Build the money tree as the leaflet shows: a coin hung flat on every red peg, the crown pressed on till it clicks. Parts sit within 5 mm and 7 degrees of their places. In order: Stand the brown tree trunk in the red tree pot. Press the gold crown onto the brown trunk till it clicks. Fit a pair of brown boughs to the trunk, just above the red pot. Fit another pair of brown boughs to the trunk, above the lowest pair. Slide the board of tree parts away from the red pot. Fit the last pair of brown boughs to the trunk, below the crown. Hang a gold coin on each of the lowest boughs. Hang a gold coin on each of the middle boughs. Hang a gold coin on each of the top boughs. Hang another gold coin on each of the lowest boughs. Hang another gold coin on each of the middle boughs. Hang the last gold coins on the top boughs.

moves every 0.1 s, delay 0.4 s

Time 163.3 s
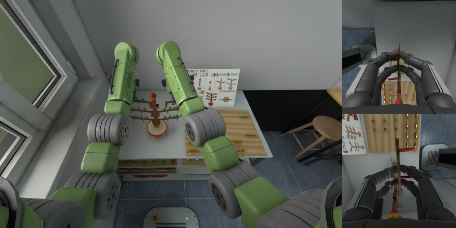C552 R507634374518598498499499400000t517492645i518507646m482508646r482493646e523590305 L444637379481598498502503600000t518506645i518491645m482492645r482507646e452593305 E500552

L501500498t500501500i500499500m500499500r500501500
Lt500501499i500499499m500499499r500501499
Lt500504499i500496499m500497499r500504499
Lt500511500i500489500m500490500r500511500
Li500491501
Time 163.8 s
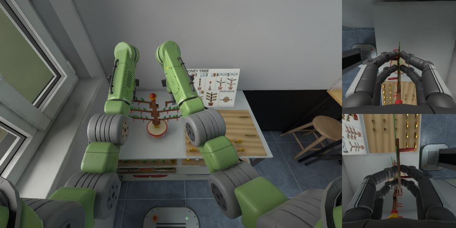C552 R507634374518598498499499400000t517492645i518507646m482508646r482493646e523590305 L444637379481598498502503600004t518508646i518489646m482490646r482510647e452593305 E500552

Li500495501m500494501r500506501
Lt500502501
hold
Li500501500
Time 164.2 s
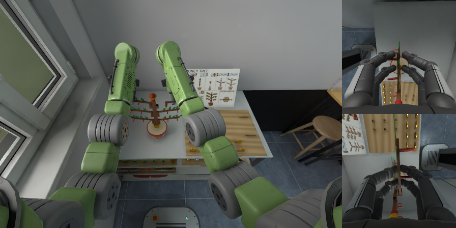C552 R507634374518598498499499400000t517492645i518507646m482508646r482493646e523590305 L444637379480598498502503600018t518516646i518482646m482484646r482516646e452594305 E500552

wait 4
L501498498
hold
hold
hold
L501493498
L501486498
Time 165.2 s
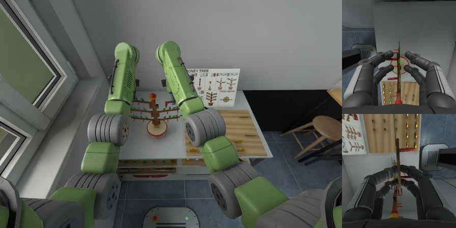C552 R507634374518598498499499400000t517492645i518507646m482508646r482493646e523590305 L444637379480598498502503600024t518520647i518480647m482480646r482520647e452593305 E500552

L501479498
R500499498 L499475498
R493499499 L493479498
R486500500499500500500e492491506 L485486498e497494503
R481500501 L480493498e490495504
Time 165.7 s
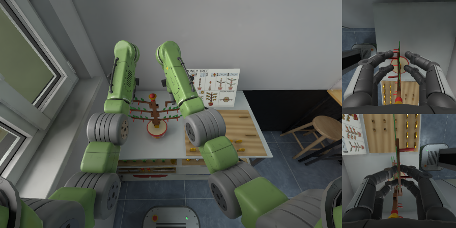C552 R507634374518598498499499400000t517492645i518507646m482508646r482493646e523590305 L444635379480598498502503600024t518520647i518480647m482480646r482520647e452592305 E500552

R479499501499501501500 L478496499e490495503
R482499500 L482498499
R488499500 L488499498
L494498498
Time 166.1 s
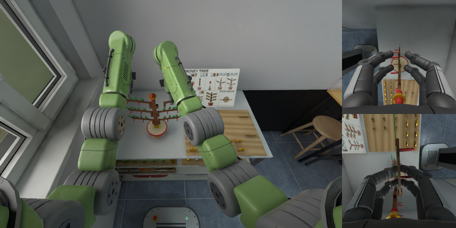C552 R503634375518598498499498400000t517492645i518507646m482508646r482493646e521589306 L440626379480598498502502600024t518520647i518480647m482480646r482520647e451586305 E500552

hold
R502499497
hold
hold
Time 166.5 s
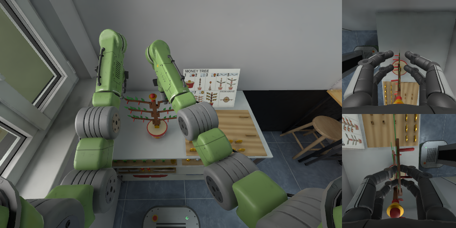C552 R496634375517598496498497400000t517492645i518507646m482508646r482493646e518586308 L433626379481598498502503600024t518520647i518480647m482480646r482520647e448585305 E500552

R500499501
R499500503
R499500504
R500500503
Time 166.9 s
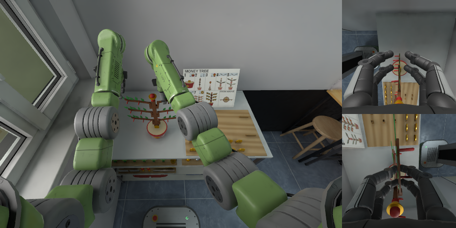C552 R496634375517599497498497400000t517492645i518507646m482508646r482493646e517586308 L432625379480598498502503600024t518520647i518480647m482480646r482520647e447585305 E500552

R500499503
R500500503
R500501502t501527482i500458467
R500502501
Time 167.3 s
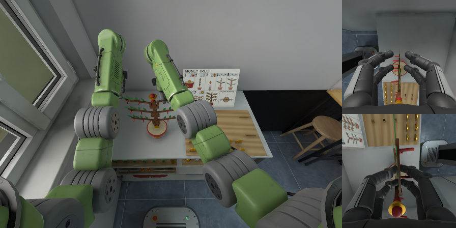C552 R495634377517598496498497400000t517492645i518507646m482508646r482493646e517585309 L432626379480598498502503600024t518520647i518480647m482480646r482520647e447585305 E500552

R500503499
R501504499
R502505498
R502504498
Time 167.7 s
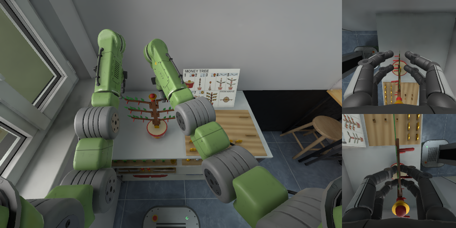C552 R494635379517598496498497400000t518492645i518507646m482508646r482493646e516584311 L432626379480598498502503600024t518520647i518480647m482480646r482520647e447585305 E500552

R502505498
R501505498
R501505498
R501503498
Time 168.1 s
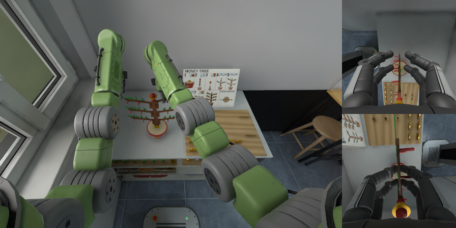C552 R494637379517598496498497400000t518492645i518507646m482508646r482493646e516586311 L432626379480598498502503600024t518520647i518480647m482480646r482520647e447585305 E500552

R502502497
hold
hold
hold
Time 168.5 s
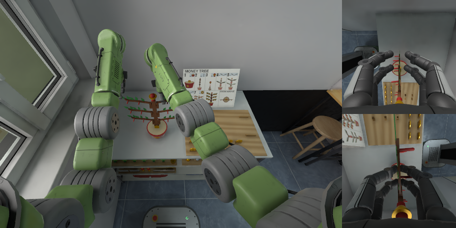C552 R494639379517599496498497400000t518492645i518507646m482508646r482493646e516587311 L432626379480598498502503600024t518520647i518480647m482480646r482520647e447585305 E500552

hold
hold
hold
R502499497
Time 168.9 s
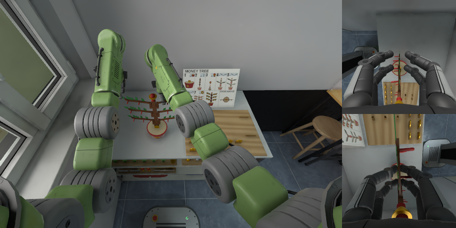C552 R494640379517599497498497400000t518492645i518507646m482508646r482493646e516588311 L432626379480598498502503600024t518520647i518480647m482480646r482520647e447585305 E500552

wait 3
Rt500515493i500476487m500476487r500523488
Rt500500501i500499500m500499500r500501500
Rt500499500i500501500m500501500r500499500
Rt500499499i500501500m500501500r500499500
Rt500499499i500501499m500501499r500499499
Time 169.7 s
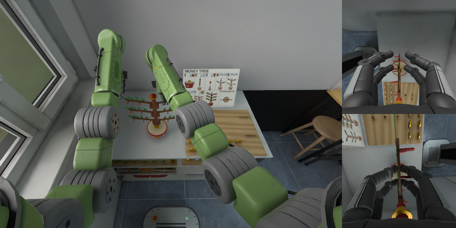C552 R494640379517599497498497400000t518492645i518507646m482508646r482493646e516588311 L432626379480598498502503600024t518520647i518480647m482480646r482520647e447585305 E500552

Rt500498499i500502499m500502499r500498499
Rt500491500i500510499m500509499r500489499
Rt500490501i500510500m500509500r500488500
Rt500494501r500492500
Rm500503501
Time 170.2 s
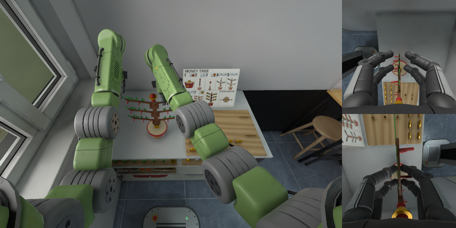C552 R494640379517599497498497400005t518489646i518510647m482511647r482490647e516588311 L432626379480598498502503600024t518520647i518480647m482480646r482520647e447585305 E500552

Ri500501500
hold
hold
R502492498 Lt500505500i500495500m500494500r500505500
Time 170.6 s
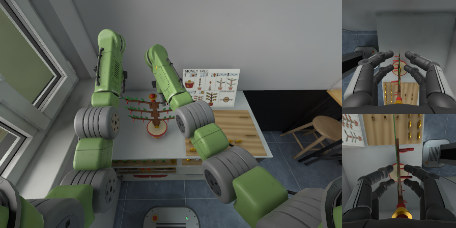C552 R494640379517599497498497400023t518480646i518519646m482519646r482480646e516588311 L432626379480598498502503600024t518520647i518480647m482480646r482520647e447585305 E500552

R502483498 Lt500511500i500489500m500489500r500511500
R501475498501499500500 L502498498
R501471497502498500500 L502496497501501500500
R503473495506495500500 L505491493505503500500
R505478491511491500500 L508486489508505501500
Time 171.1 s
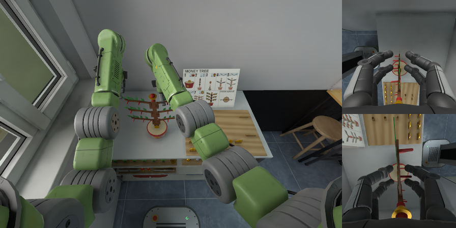C552 R494638379517599497498497400024t518480646i518520646m482520647r482480646e516587311 L432626379480598498502503600029t518523647i518478647m482478647r482522647e447585305 E500552

R509484484515488499500 L512485484510507503500
R513489478517486498500 L514486481512508504500
R518496472518485496500 L517493479513510505500
R520503469518485494500 L518500478513511506500
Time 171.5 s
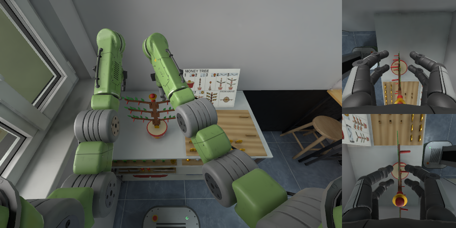C552 R495627378517599504504504400024t518480646i518520646m482520647r482480646e517583308 L434623377480598503505498600045t518531647i518470647m482470647r482531647e448586303 E500552

R523513468518486493500 L519511477514512507500
R525521466517486492500 L520520476514513509500
R526530465516486490500 L522530473514514510500
R527537466516486489500 L523537472514515511500
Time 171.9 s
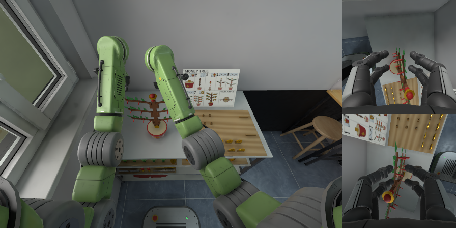C552 R500623370516593533525528407024t518480646i518520646m482520647r482480646e522598292 L439619371476594524519480596046t518531647i518469647m482469647r482531647e451595290 E500552

R526543468515487488500 L524543471514515511500
R524546470514488488500 L524547471515515511500
R522549472513488487500 L524551472515515512500
R521551474513487486500 L525553473514516512500
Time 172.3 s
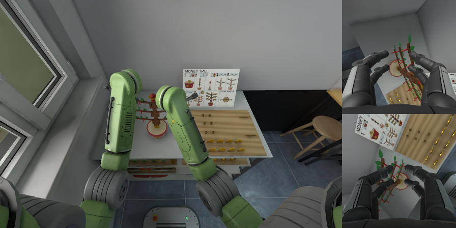C552 R509631359516582555544544422024t518480646i518520646m482520647r482480646e533620268 L446626363472585545538466586046t518531647i518469647m482469647r482531647e454614270 E500552

R520551476513487485500 L525554473514516512500
R519551477514488485500 L526555473515515512500
R517550479514488485500 L527554475515515512500
R516550480514488484500 L527553476514515512500
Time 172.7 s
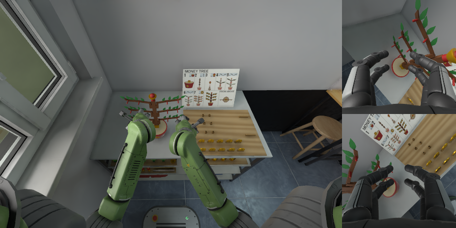C552 R520652347517563576568548445024t518480646i518520646m482520647r482480646e549634241 L458648351472565571564458564046t518531647i518469647m482469647r482531647e449631242 E500552

R516548480514488483500 L526552477514515512500
R515546481514488483500 L526550478514514511500
R513543483513489484500 L525546480514513510500
R511539485512490485500 L524542482513512509500
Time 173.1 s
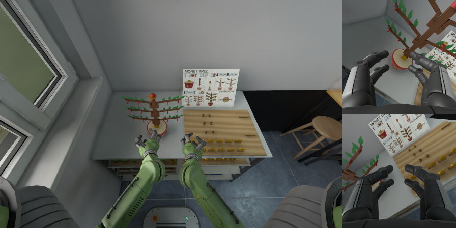C552 R528672338514543589586539467024t518480646i518520646m482520647r482480646e563637222 L469669340479544588583460539046t518531647i518469647m482469647r482531647e436636226 E500552

R510532488511492487500 L521535484512511508500
R507525490510493490500 L517528488509509506500
R504518493507495493500 L511520492506506504500
R502511495504497496500 L507513495504503503500
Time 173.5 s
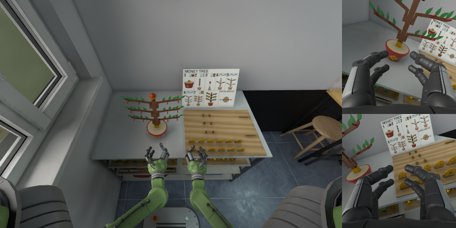C552 R534691331507522597597521488024t518480646i518520646m482520647r482480646e568639214 L480689331492522597594470515046t518531647i518469647m482469647r482531647e430641228 E500552

R501505498502498498500 L503506497
L501501499500501500500
hold
hold
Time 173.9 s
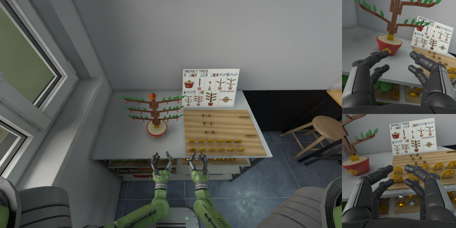C552 R536700327500510600600508499024t518480646i518520646m482520647r482480646e563642214 L487700327502509600597477500046t518531647i518469647m482469647r482531647e434645234 E500552

hold
hold
R499499500 L499500500
R498499501 L499501501
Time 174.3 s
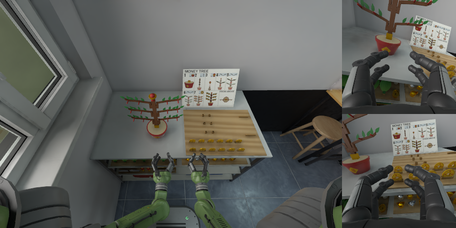C552 R537701327499509600600507500024t518480646i518520646m482520647r482480646e562642214 L488701326503509600597477499046t518531647i518469647m482469647r482531647e435645235 E500552

hold
hold
hold
B500499500
B501491500
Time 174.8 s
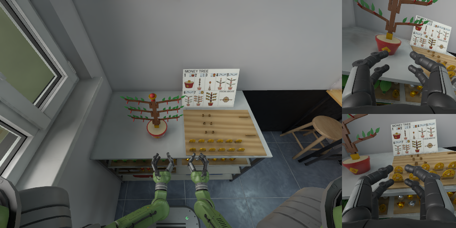C552 R536701327499509600600507500024t518480646i518520646m482520647r482480646e562642215 L487701327503509600597477499046t518531647i518469647m482469647r482531647e435645235 E500552

B503478500
B505465500
B506455499
B507448499
B508444499
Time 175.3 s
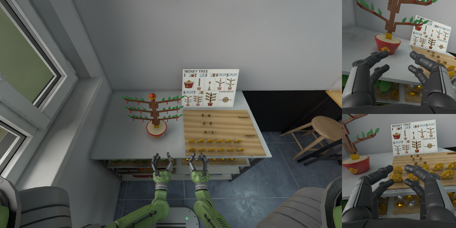C552 R537701327499509600600507500024t518480646i518520646m482520647r482480646e563642215 L489701327503509600597477499046t518531647i518469647m482469647r482531647e436646235 E500552

B508445500
B507451500
B506459500
B504469499
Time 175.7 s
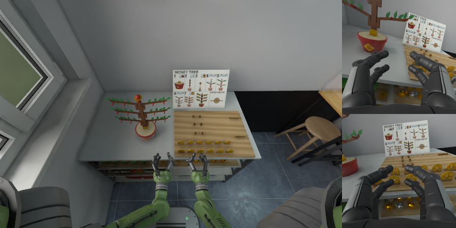C552 R537701327499509600600507500024t518480646i518520646m482520647r482480646e559642214 L488701327503509600597477499046t518531647i518469647m482469647r482531647e432646235 E500552

B502482499
hold
hold
hold
